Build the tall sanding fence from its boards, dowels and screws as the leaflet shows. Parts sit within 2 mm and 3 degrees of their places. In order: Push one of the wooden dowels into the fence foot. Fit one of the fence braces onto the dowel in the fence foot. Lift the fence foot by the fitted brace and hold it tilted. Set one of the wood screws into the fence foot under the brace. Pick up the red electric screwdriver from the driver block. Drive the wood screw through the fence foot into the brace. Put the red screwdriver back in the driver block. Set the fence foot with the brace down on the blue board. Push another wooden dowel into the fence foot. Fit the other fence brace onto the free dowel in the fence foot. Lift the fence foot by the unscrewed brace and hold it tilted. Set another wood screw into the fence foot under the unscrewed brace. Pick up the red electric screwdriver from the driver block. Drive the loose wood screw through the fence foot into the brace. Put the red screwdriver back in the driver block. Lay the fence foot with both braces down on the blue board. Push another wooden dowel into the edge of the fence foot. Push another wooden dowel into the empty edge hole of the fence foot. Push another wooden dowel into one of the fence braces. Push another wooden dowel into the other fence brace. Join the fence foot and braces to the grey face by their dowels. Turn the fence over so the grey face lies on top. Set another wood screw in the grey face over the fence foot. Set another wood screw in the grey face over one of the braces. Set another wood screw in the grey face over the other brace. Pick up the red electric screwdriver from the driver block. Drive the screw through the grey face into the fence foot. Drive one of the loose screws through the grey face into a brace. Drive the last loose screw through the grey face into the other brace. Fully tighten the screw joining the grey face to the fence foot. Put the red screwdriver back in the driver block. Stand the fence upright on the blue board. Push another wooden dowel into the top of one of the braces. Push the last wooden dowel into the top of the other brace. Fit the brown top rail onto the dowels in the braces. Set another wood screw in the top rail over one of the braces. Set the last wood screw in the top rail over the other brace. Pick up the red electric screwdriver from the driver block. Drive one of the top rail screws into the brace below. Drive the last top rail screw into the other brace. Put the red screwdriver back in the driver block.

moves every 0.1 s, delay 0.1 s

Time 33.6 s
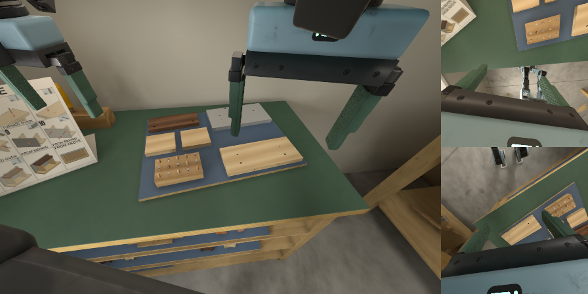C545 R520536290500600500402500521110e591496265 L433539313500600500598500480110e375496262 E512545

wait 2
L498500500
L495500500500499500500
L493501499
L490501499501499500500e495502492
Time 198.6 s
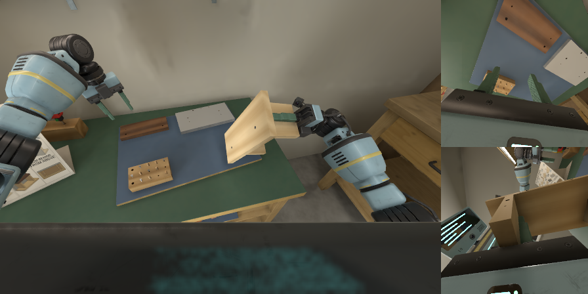C550 R530575337404481480474589537018e605600274 L410598371522598499577484562061e394561297 E500550

R474508505519499486500 L554498500502510481495
R478511504519498486500 L554498501503510481500
R481511504520497486500 L553499501504510482500
R482512505520495486500 L553498501505510482500e515512503
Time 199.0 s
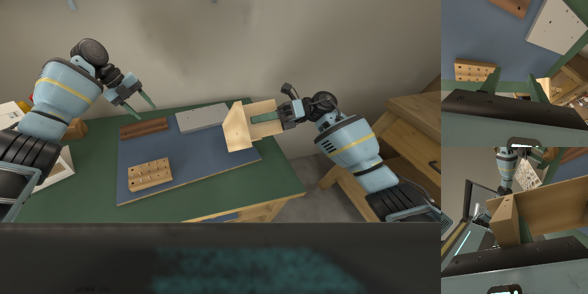C550 R520580339404510476493579561018e602594283 L433597372548588498577459549056e400567299 E500550

R482510507520494486500 L553498501505509481494e516512503
R480510509519493486500 L552497501505508481500
R478510511519492486500 L551498501506508481500
R477508513518491485500 L552496501507508481500
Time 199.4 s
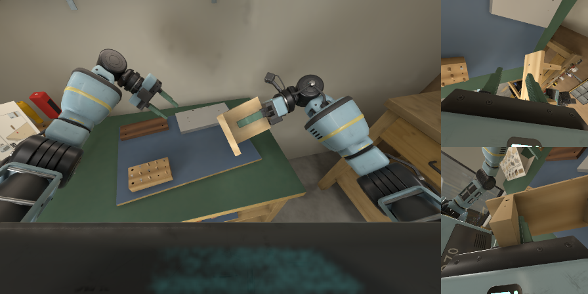C550 R511586343412538473501560580018e597586291 L456596373570572497568436535050e407573300 E500550

R476507515518490485500 L548497501507507483500
R475507515518489486500 L531498500505504489500
R475507516518488486500 L512499500502501495500
R475507516517488486500
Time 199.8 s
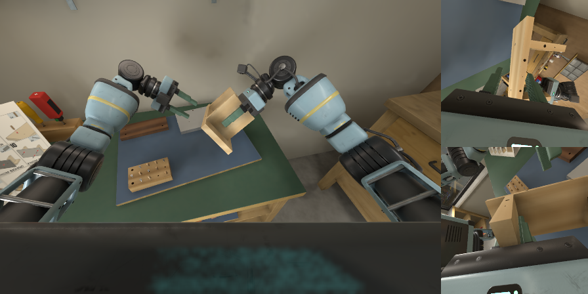C550 R501590349428564473498538593018e584576302 L472595373582556497555420524050e416578301 E500550

R477506515515488486500
R486503510510492491500
R495500505
R501499501502500500500
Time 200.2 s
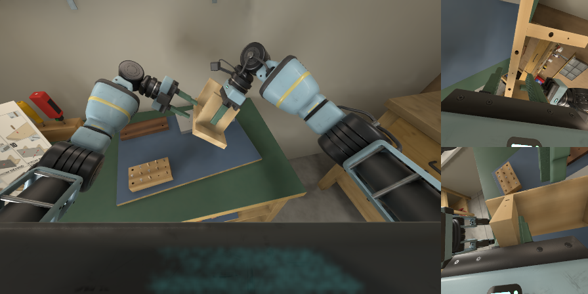C550 R494592355444579475489523597018e570565308 L473595374583556497555420524050e417578301 E500550

hold
hold
R500498500502500500500
hold
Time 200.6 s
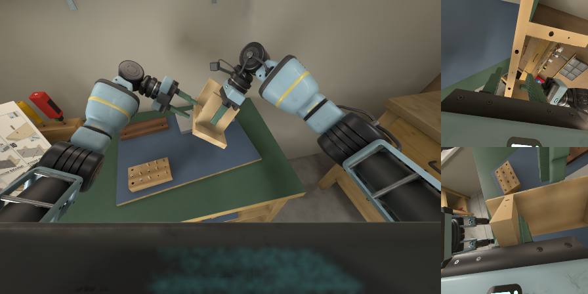C550 R493592354444579475489523597018e569565309 L472595374583556497555420525050e416579301 E500550

hold
R500498501502500501500
hold
L504503499
L514512498498499499500
